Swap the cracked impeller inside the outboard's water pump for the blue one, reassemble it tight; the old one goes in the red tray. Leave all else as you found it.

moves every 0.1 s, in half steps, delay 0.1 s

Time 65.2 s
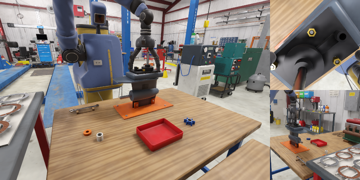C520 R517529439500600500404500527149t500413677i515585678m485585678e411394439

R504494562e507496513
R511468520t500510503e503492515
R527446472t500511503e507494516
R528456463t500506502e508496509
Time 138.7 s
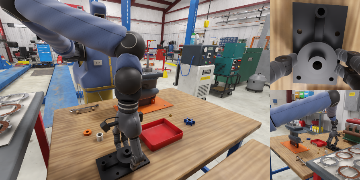C520 R496587331500600500453500588064t500458676i515545678m485545678e402464378

R501502503
hold
hold
R501496503
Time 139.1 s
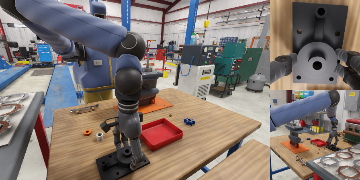C520 R496587331500600500453500588064t500458676i515545678m485545678e403464377

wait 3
Rt500512498i500489499m500491499
Rt500502500i500498500m500498500
Rt500499500i500501500m500501500
Rt500498500i500502500m500503500
Rt500498500i500503500m500503500
hold
Rt500499500m500501500
Rt500497500i500499500m500499500
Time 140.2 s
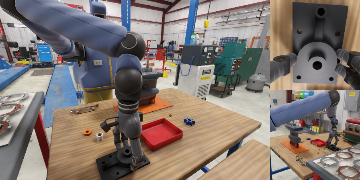C520 R496587331500600500453500588071t500455676i515549678m485548678e403464378

R499494502t500497500
R499482502
R501460503i500499500
R502430504t500499500
R504408509
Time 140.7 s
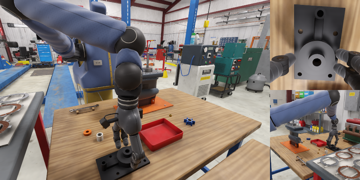C520 R496580331500600500453500588073t500452676i515548678m485548678e402460379

R505394519
R507392532e501444526
R511394545e502442529
R514402556e502446529
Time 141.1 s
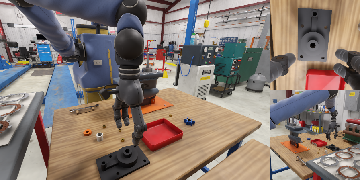C520 R497558337500600499453501588073t500452676i515548678m485548678e400447384

R516406564e502452529
R518410570e501452531
R518414574e508436543
R518418577e509432549
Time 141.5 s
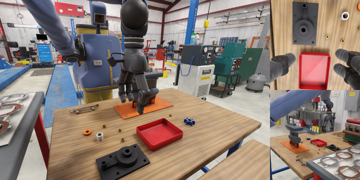C520 R500542348500600499453501588073t500452676i515548678m485548678e399439389

R520420583e509444542
R521424585e505458535
R520430587e507446548
R521432588e511442554
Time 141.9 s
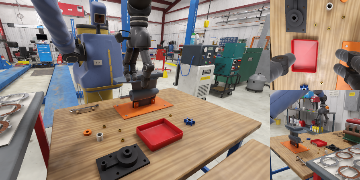C520 R505525367500600499453501588073t500452676i515548678m485548678e399422402

R523432593e510450547
R525434594e508464534
R523438593e510462543
R524444596e511452557
